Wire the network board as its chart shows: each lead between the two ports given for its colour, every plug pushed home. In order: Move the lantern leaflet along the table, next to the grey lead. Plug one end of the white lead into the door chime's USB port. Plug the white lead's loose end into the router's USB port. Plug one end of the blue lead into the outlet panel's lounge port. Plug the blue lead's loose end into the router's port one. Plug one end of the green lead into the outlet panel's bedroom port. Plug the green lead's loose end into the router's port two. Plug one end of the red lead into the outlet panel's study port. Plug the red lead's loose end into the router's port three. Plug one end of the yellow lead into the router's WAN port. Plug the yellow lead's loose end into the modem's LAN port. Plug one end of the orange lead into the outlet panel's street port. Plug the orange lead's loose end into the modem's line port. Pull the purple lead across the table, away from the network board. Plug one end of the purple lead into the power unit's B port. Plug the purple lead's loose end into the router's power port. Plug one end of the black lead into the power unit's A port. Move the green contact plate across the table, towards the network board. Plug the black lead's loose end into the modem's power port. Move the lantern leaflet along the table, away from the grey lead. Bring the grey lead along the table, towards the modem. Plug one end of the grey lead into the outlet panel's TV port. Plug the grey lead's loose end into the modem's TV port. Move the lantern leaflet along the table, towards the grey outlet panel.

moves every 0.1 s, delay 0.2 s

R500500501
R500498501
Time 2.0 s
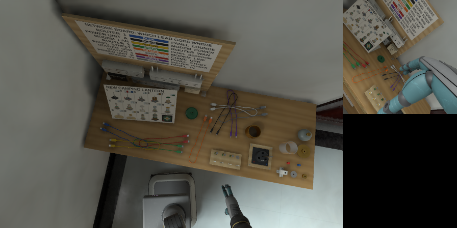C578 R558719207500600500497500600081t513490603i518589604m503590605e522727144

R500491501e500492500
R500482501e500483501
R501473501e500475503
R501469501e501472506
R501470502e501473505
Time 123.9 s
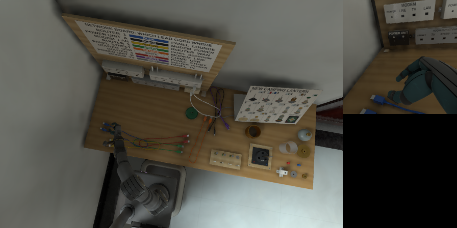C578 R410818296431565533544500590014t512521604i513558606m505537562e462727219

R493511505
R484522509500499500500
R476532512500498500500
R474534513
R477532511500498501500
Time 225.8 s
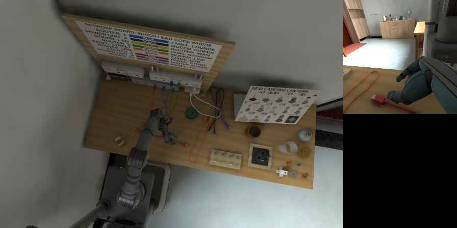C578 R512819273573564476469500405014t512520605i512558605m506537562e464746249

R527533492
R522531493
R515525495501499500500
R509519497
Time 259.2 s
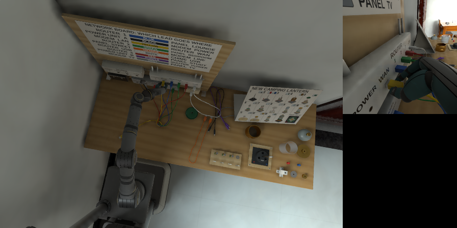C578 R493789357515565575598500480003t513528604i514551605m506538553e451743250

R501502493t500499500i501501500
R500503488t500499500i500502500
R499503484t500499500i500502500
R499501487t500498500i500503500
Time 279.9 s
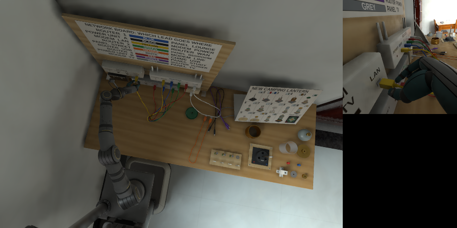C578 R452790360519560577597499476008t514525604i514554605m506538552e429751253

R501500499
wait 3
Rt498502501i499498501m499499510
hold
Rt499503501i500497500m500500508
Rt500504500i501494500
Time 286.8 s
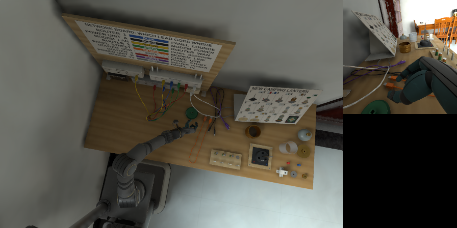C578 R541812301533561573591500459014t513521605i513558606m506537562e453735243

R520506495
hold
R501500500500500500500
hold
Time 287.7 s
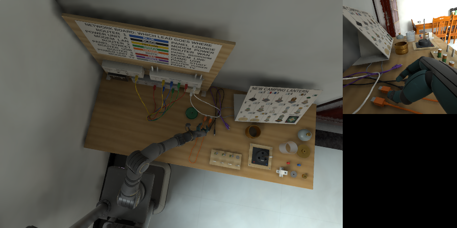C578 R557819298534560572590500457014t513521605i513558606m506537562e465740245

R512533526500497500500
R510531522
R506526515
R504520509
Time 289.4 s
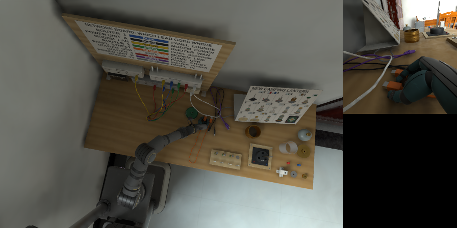C578 R562836311532560573592500460014t513521605i513558605m506537562e472759254

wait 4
R500501500
hold
hold
Rt499503500i500497500
Rt499505500i500495500
Rt499506500i500495500
Rt499506500i500494500
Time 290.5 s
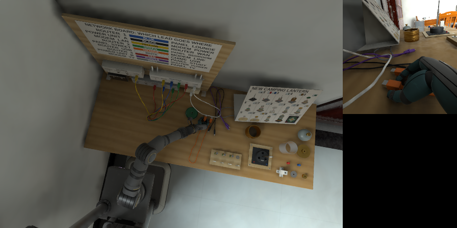C578 R562837311532560573592500460014t513521605i513558606m506537562e472760254

Rt499506500i500494500
Rt499506500i500493500
Rt500508497i501492497
Rt501515494i503485494m500500497
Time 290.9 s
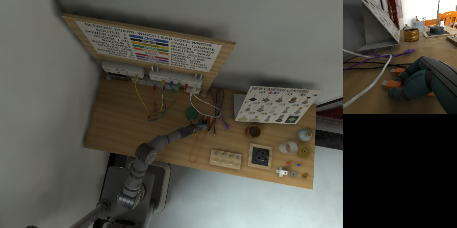C578 R562837310532560573592500460006t513526605i513553606m506537562e472760254

Rt502521491i504479490
Ri503480491
Rt501518493i503482493m500500497
Rt500516495i499484494
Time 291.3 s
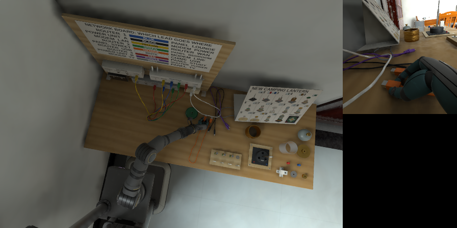C578 R562837311532560573592500460004t514528605i514551606m506537560e472760254

R500498499t502518494i495483493m500500497
R498488493t503520493i498480491
R496475486t503521492i502479491m500500498
R491462472t503515495i502485494m500500498
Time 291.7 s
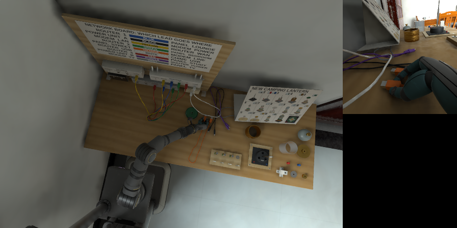C578 R562837311532560573592500460003t513528605i515551606m506537557e472760254

R485455461t502510497i502490497m500500498
R476454455t502512496i502488496m500500498
R467456456500499500500t501514495i501486495m500501498
R454464465500498500500t501516494i502484494
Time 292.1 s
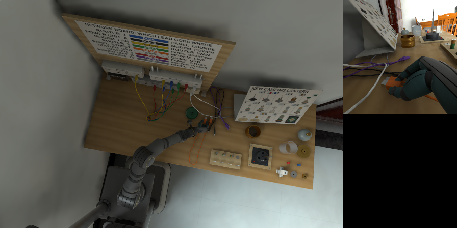C578 R559827303532560573591500460004t514528605i514551606m506537554e470748249

R443472475500497500500t501518493i503482493
R434480486500497500500t502520492i504480491
R430485493500497500500t501520492i504479491
R429488497499497500500
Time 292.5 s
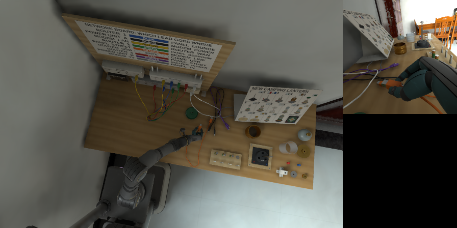C578 R546814291531560574592500461004t515528605i513551606m506538552e462731235

R428489498499497501500
R428490500499497501500
R428492503500497501500
R427495507500496500500
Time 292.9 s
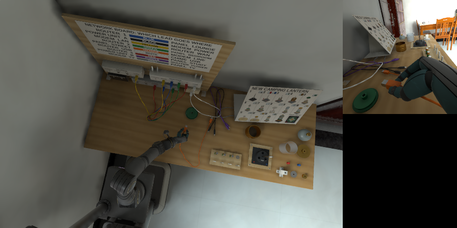C578 R525810289529560575593500464004t515528605i513551605m506538552e452723224

R427497510500496500500
R427499512500496500500
R428500513499497500500
R428500514499497500500
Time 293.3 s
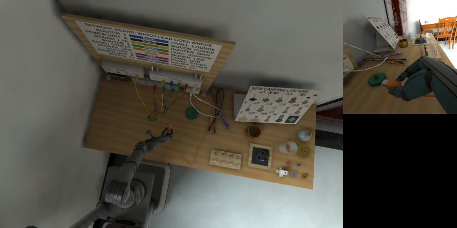C578 R498807290526560576595500468004t515528605i513551605m506538552e447720215

R428500514499497500500
R428500514500496501500
R429501515500496501500
R431502520500496501500t500518493i503481492
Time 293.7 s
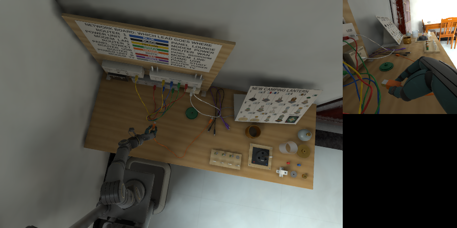C578 R474807295523560576596499471004t515528605i513551605m506538552e442720216

R434503527500497500500t500516494i503483493e471514522
R440505537500497500500t499510497i502489497
R446508546500496500500i502490497
R454510554500496500500i502489496
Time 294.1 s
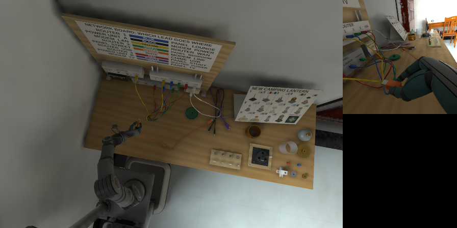C578 R451807301520560577597500475004t514528605i513551605m506538552e435723222

R462512558500496501500t501513496i502486495
R479515562t501515495i502484494
R499518563500497501500t502517494i503483494
R521519562t502519493i503481493
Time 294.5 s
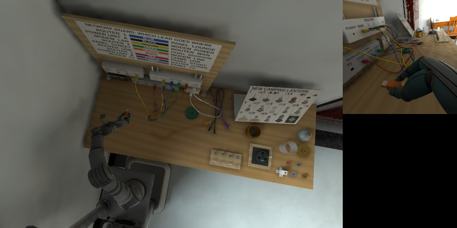C578 R434810318517560578598500478004t513528605i513551606m506538552e425732233

R536519559501498500500t503521492i504479491
R541516559
R539513560
R530508557
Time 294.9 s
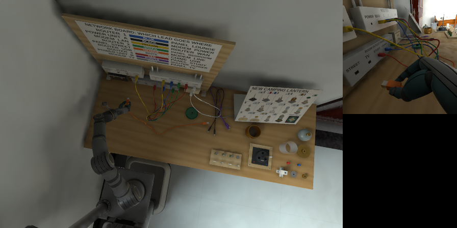C578 R434816336516561578598500480004t513528605i513551606m506538552e424744246

R520503549
R512500532
hold
R504498505
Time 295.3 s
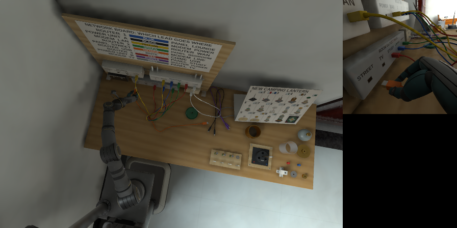C578 R446821357515561578598500481004t513528605i513550606m506538552e429758256

Rt502515495i503485495
Rt501510497i502490497
hold
hold
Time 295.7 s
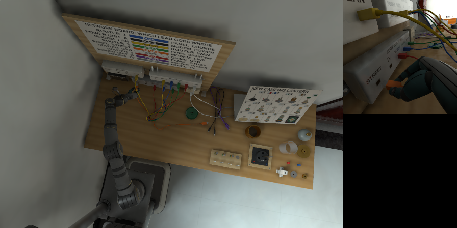C578 R447820361515560578598500481004t513528605i513550606m506538552e430762258

hold
R502499500
hold
hold
R501502501506502499500
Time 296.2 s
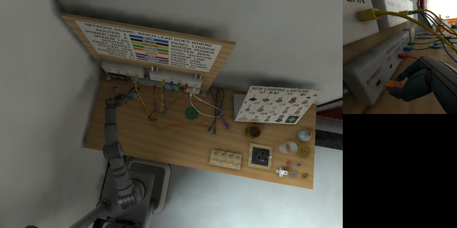C578 R448820361515560578598500481005t513528605i514551606m506538552e430762258

R501504502510503498500
R501505502510502498500
hold
hold
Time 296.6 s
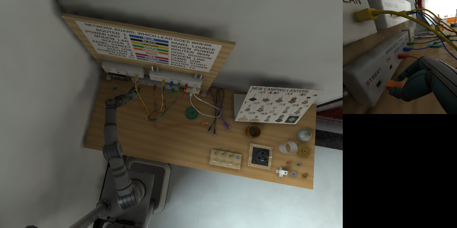C578 R448821361517555582598500479005t513528605i514551606m506538552e429763258

R500500500501500500500
hold
hold
R501499500
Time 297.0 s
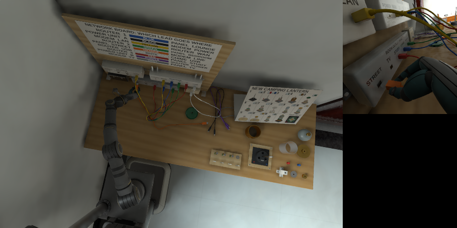C578 R448821362518552584598500479005t513528605i514551606m506538552e428764258

hold
R501500502t502510497
R501500503500501500500
hold
R501499502
R501499502
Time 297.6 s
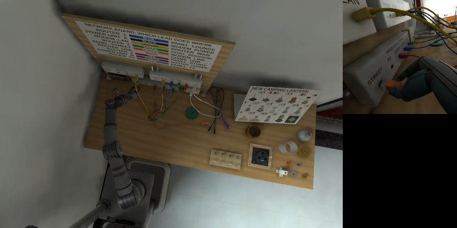C578 R448821362518551584598500479005t514527605i514551606m506538552e428765258

R501499503
R501498503
R501497504
R501497505t502512496i501488495
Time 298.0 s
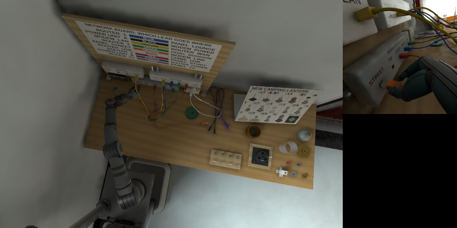C578 R448821363519552584598500478005t514527605i514551606m506538552e429767259

R501497505t503514495i502486494
Rt504517494i503484494
Rt504519493i503483493
Rt504521492i503482493
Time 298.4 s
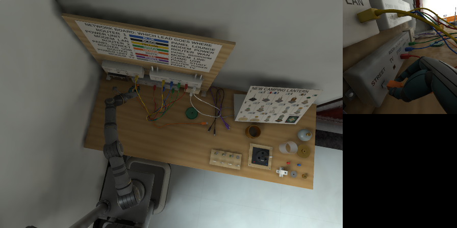C578 R448821364519552584598500478005t513527605i513550605m506538552e429767259

Rt504522492i504480492
hold
R502500502
R502500498
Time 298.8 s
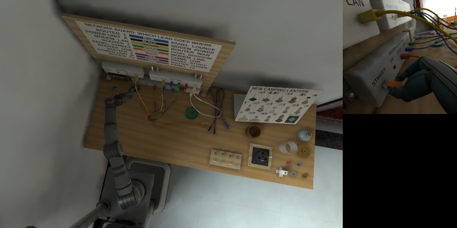C578 R447820364519552584598500478004t513528604i513550605m506538552e429767259

R501500495
R501499494
Rt501518494i503482493
Rt500511497i502488496
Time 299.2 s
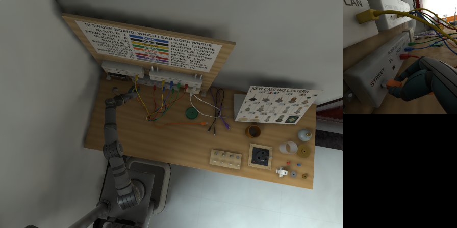C578 R448821363519551584598500478004t515528605i513551605m506538552e429766259

Rt499509497i502490497
hold
hold
R501501500499497496500
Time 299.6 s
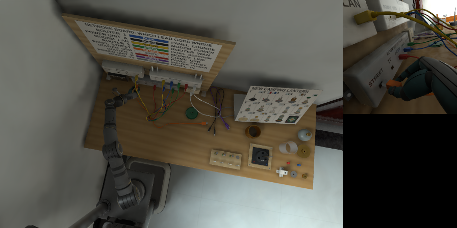C578 R448820362519551584598500478005t515528605i513551606m506538552e428765258

R501502499499493492500
R501503499498491489500e491497496
R501502499499490489500
R501502499499493492500
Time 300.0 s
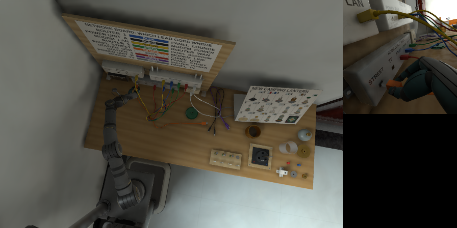C578 R448821362518551584598495482005t514528605i513551606m506538552e428765258

hold
hold
hold
R502499501500502500500
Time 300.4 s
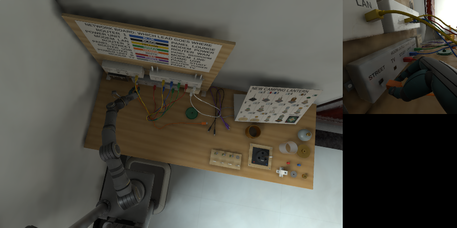C578 R448822362516551585599486490005t514528605i513551606m506538552e426764257

R502498503500504500500
hold
R502499503
R502500502
R501499503
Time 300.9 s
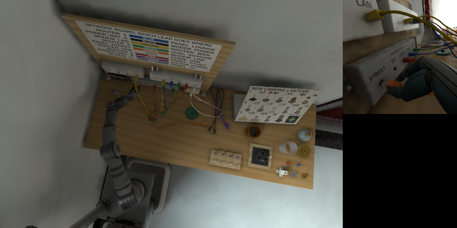C578 R448821363518551584598486487005t514528605i513551606m506538552e426766258

R501498503
R501498504t501511497i502488496
R501497504t501513496i502486495
R501497505t502515495i503484494
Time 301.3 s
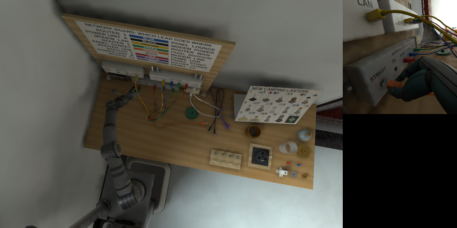C578 R448821363519551584598486487005t514528605i513551606m506538552e426767258

Rt502517494i503483493
Rt503519493i503481492
Rt504521492i503480491
Ri503481492
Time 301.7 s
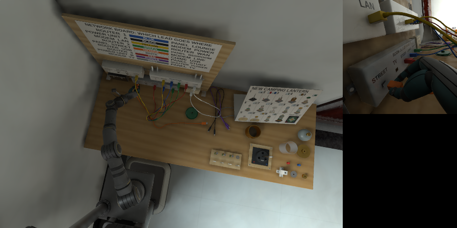C578 R448821364519551584598486487004t512528604i514550605m506538552e427767258

Rt505521492
hold
hold
hold
